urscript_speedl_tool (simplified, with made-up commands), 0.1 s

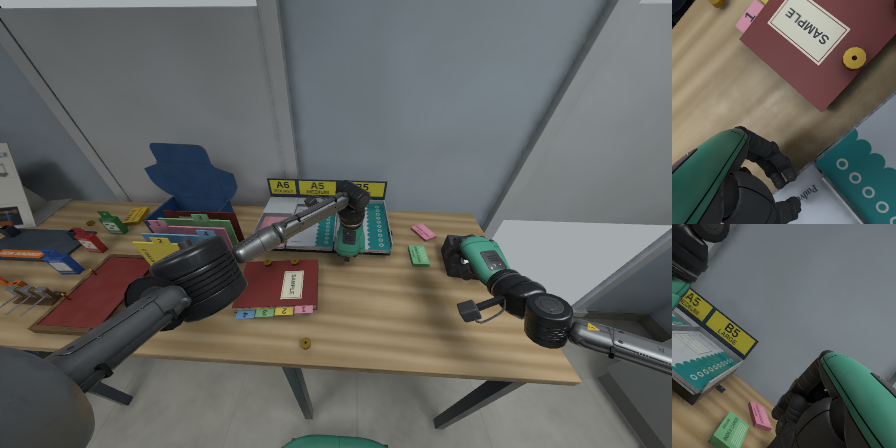R 273 408 362, -7 77 63, -9 -64 77, 0, tips 21 44 80, 17 48 125, 6 44 75, -10 40 66, -22 39 60. L 30 496 487, 9 75 66, 11 -67 74, 15, tips 15 -32 124, 24 -61 125, 6 -62 125, -10 -41 66, -22 -39 60. Base. Head 3 38. Camera 1406, 0 65 76, 100 0 0

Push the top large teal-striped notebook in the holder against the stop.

right: speedl(in_tool([0.000, 0.000, 0.000, 0.00, 0.00, 0.00]), a=5)
right: rq_move(255)
right: set_thumb([0.000, 0.000, 0.000])
right: set_index([0.000, 0.000, 0.000])
right: set_middle([0.000, 0.000, 0.000])
right: set_ring([0.000, 0.000, 0.000])
right: set_little([0.000, 0.000, 0.000])
left: speedl(in_tool([-0.005, 0.020, -0.102, 0.00, 0.00, 0.00]), a=5)
left: rq_move(216)
left: set_thumb([0.000, 0.000, 0.000])
left: set_index([0.000, 0.000, 0.000])
left: set_middle([0.000, 0.000, 0.000])
left: set_ring([0.000, 0.000, 0.000])
left: set_little([0.000, 0.000, 0.000])
set_base([0.000, 0.000, 0.00])
set_head([0.00, 0.00])
